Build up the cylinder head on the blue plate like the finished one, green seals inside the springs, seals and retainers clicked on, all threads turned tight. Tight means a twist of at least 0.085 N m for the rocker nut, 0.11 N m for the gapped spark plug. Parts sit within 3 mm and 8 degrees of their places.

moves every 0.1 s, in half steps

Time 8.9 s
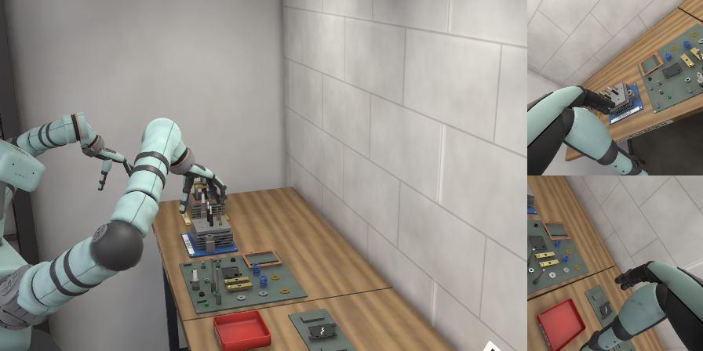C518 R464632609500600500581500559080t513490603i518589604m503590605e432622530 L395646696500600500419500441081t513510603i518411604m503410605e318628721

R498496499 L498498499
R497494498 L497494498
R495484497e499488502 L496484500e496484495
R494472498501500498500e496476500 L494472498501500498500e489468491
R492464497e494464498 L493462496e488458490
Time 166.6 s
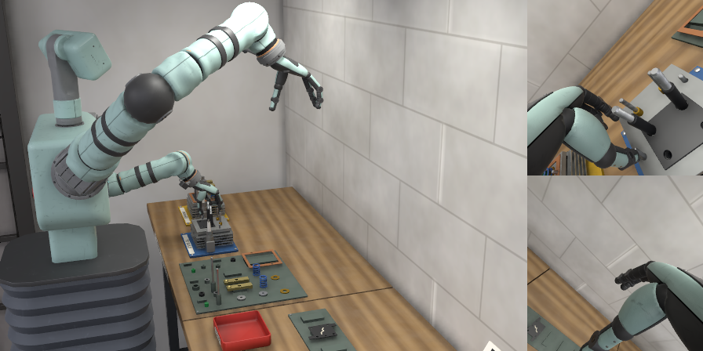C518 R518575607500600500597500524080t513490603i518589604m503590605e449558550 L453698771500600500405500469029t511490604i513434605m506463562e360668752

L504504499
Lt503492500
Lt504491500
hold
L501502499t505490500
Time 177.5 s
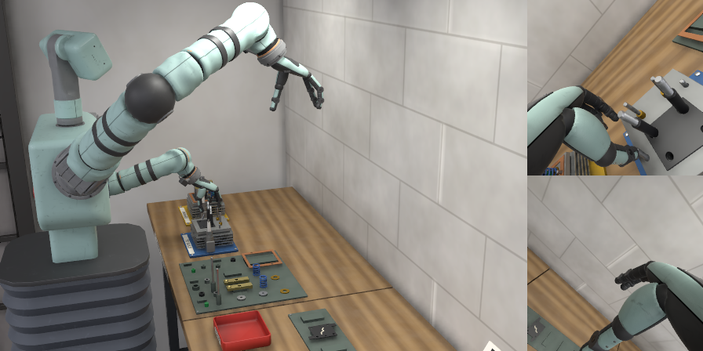C518 R518575607500600500597500524080t513490603i518589604m503590605e449558550 L454695771500600500405500468027t513488605i513434605m506463562e360668752

L514494503
hold
hold
hold
L496504498
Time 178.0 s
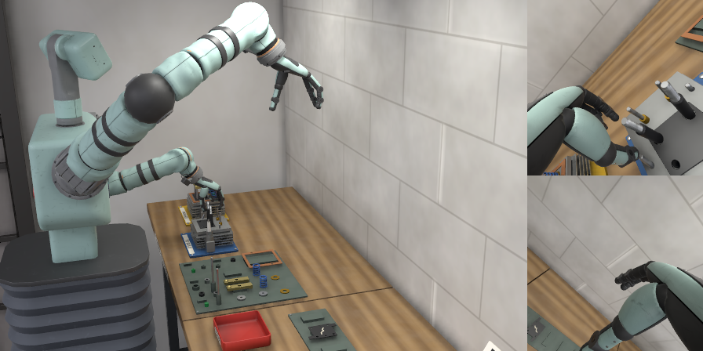C518 R518575607500600500597500524080t513490603i518589604m503590605e449558550 L455695771500600500405500468027t513488605i513434605m506463562e362668753

L496510498
L497508500
L497506500
L494508500
L494510500
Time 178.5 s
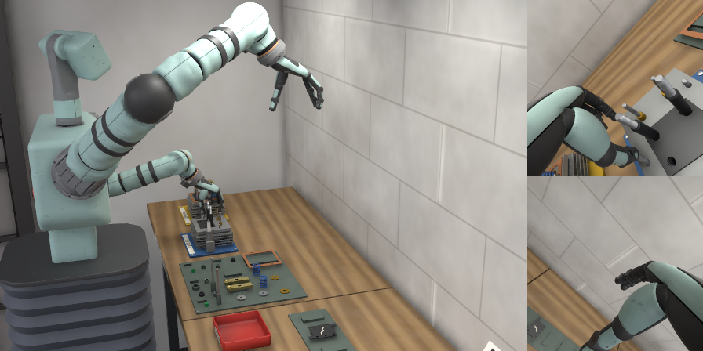C518 R518575607500600500597500524080t513490603i518589604m503590605e449558550 L454696771500600500405500468027t512488604i513434605m506463562e361668752

hold
hold
hold
L497512503t501501500
L496514501
hold
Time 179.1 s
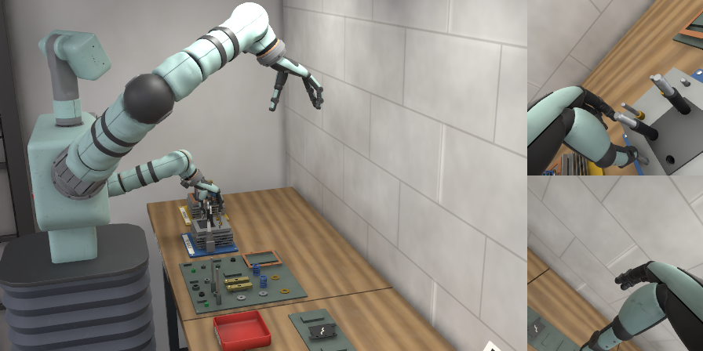C518 R518575606500600500597500524080t513490603i518589604m503590605e449558550 L454697771500600500405500468026t512487604i513434605m506463562e361668752

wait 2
L494512503t502502501
L493512501
Lt502503501
Lt501504501
Lt501505501
Lt501506501
hold
L493514501t502507502
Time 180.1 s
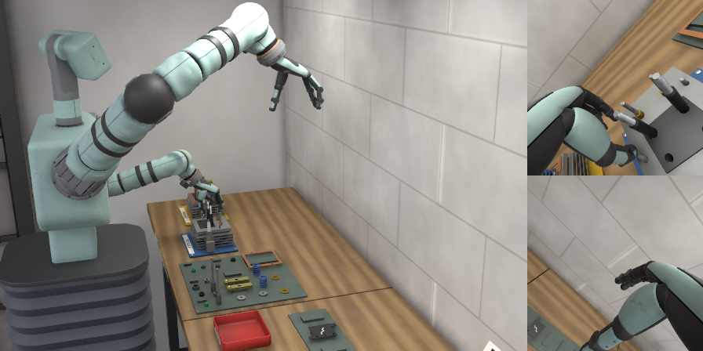C518 R518575606500600500597500524080t513490603i518589604m503590605e449558550 L453697771500600500405500468024t513485604i513434605m506463562e361668752

L492514500
Lt502508501
L493514501t502510501
Lt502511501
Lt502512501
Lt501513500
L492514500t501514500
Lt501515500
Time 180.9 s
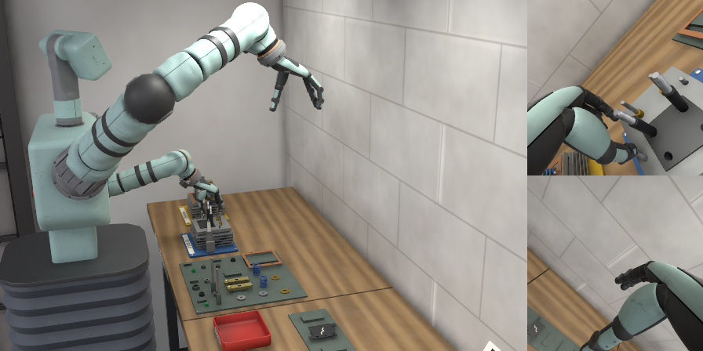C518 R518575606500600500597500524080t513490603i518589604m503590605e449558550 L453697771500600500405500468023t513484604i513434605m506463562e360668752

L492514500
Lt500502500
L496496498t499493500
Lt499491500
hold
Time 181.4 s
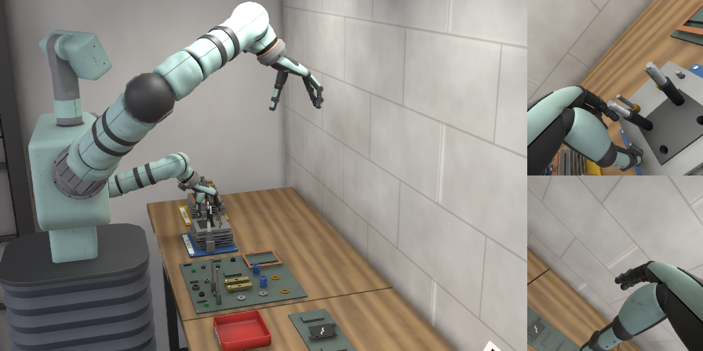C518 R518575607500600500597500524080t513490603i518589604m503590605e449558550 L452699771500600500405500468030t513492605i513434605m506463562e359669751

hold
L496494498
L493490498
L494482500
L500476500
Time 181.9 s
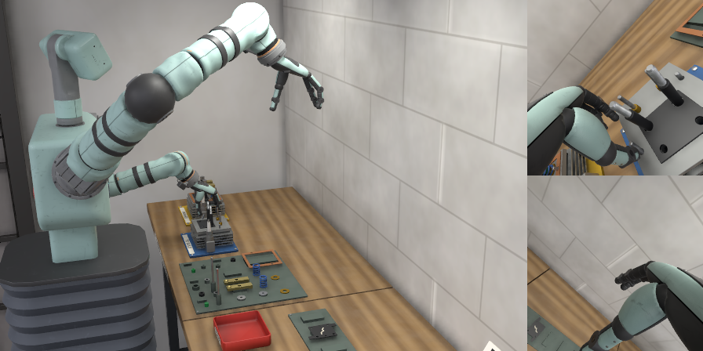C518 R518575607500600500597500524080t513490603i518589604m503590605e449558550 L451697771500600500405500468028t513489605i513434605m506463562e358668751

L513482502
L525494504
L518498502
hold
L499496499
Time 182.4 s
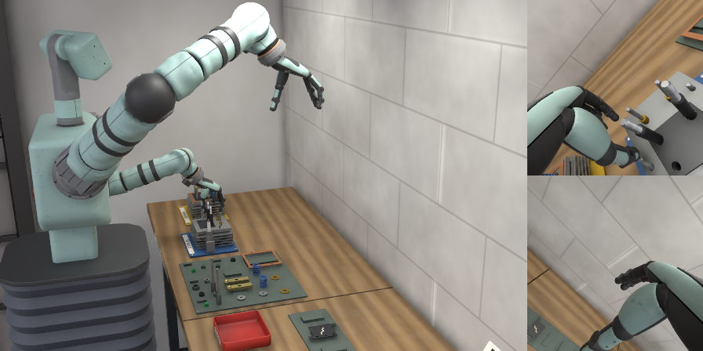C518 R518575607500600500597500524080t513490603i518589604m503590605e449558550 L455695772500600500405500468027t513489605i513434605m506463562e362668753

hold
hold
L497502500
L497508500
L496508498
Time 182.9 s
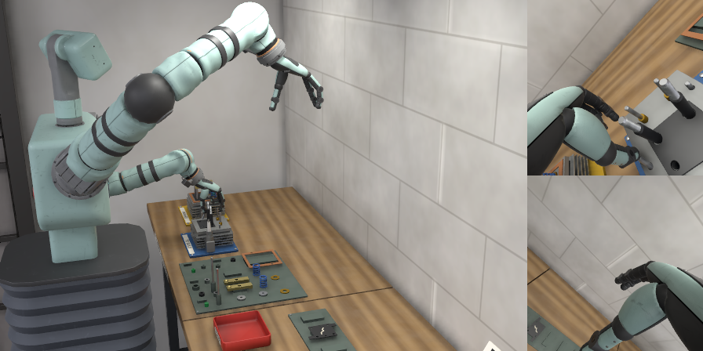C518 R518575607500600500597500524080t513490603i518589604m503590605e449558550 L455696772500600500405500468027t513488605i513434605m506463562e362668753

L494504500
L492506500
L492510500t500501500
hold
hold
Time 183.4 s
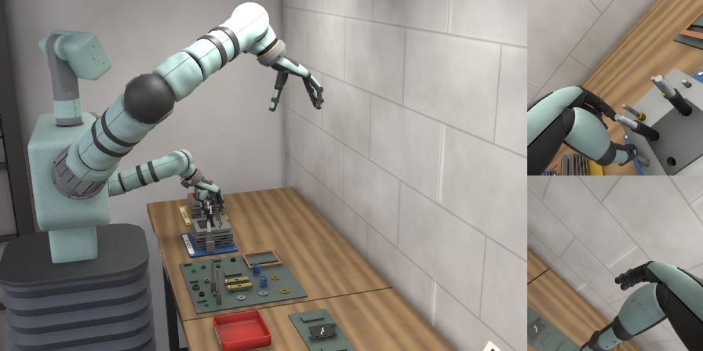C518 R518575607500600500597500524080t513490603i518589604m503590605e449558550 L454697771500600500405500468024t513485604i513434605m506463562e361668753

Lt500505500
hold
L496508501t500506500
L493510501t500506501
L492512500t500507501
L492512500
Lt500509501
Lt500511501
